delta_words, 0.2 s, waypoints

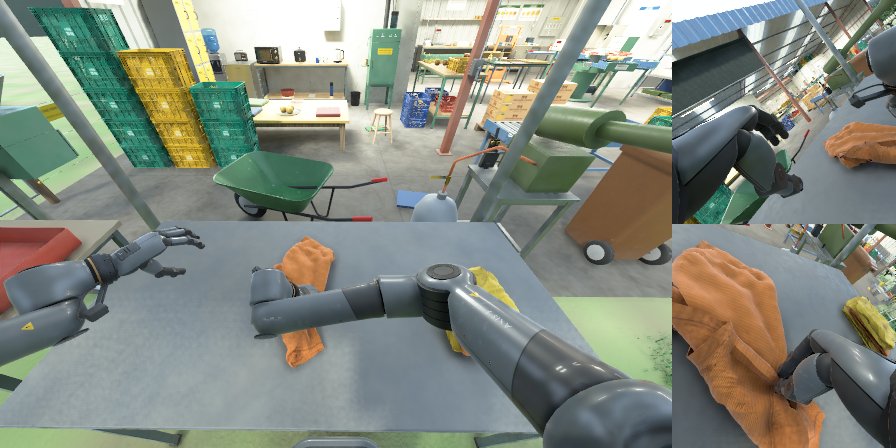R -98 634 322, -15 99 -9, 82 17 55, 0, tips 15 37 124, 24 49 125, 6 50 126, -13 48 121. L -371 439 363, 34 82 46, -48 57 -67, 60, tips 17 -8 124, 27 -85 124, 6 -85 124, -16 -85 121. Base. Head 0 42. Camera 670, 0 67 74, 100 0 0

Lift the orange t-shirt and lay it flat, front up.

R up 3 tipaway 0t508541478i498477487m500486492r500500500 L open 1t500500500i500500500m500499500r500500500 B500500500
